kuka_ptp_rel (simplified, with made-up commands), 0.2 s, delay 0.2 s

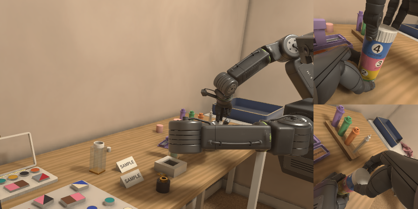R joints 149 -10 -129 100 129 -80 139, 419 1 117, 0 -1 -100, 42 -91 1, 34, tips 16 16 104, 19 63 105, 5 62 105, -9 36 47, -18 35 43. L joints 87 53 -104 133 31 -30 121, 419 1 19, -14 -78 -62, -98 17 1, 34, tips 10 -17 104, 20 -62 106, 5 -65 106, -9 -36 47, -18 -35 43. Torso joints 536. Base. Camera -162 1094 432, 63 -75 -21, -75 -66 10

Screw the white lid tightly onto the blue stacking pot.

R: GRIP(36.4)
R: SET_thumb({thumb_x -2.8, thumb_y -10.3, thumb_z 2.0})
R: SET_index({index_x 0.2, index_y 5.8, index_z 0.7})
R: SET_middle({middle_x -0.1, middle_y 4.0, middle_z 1.0})
L: PTP_REL {A1 0.05, A2 0.00, A3 0.02, A4 0.02, A5 0.06, A6 -0.02, A7 -0.01}
L: GRIP(36.5)
L: SET_thumb({thumb_x -2.2, thumb_y 9.1, thumb_z 1.6})
L: SET_index({index_x 0.6, index_y -5.0, index_z 1.0})
L: SET_middle({middle_x 0.3, middle_y -6.5, middle_z 1.1})
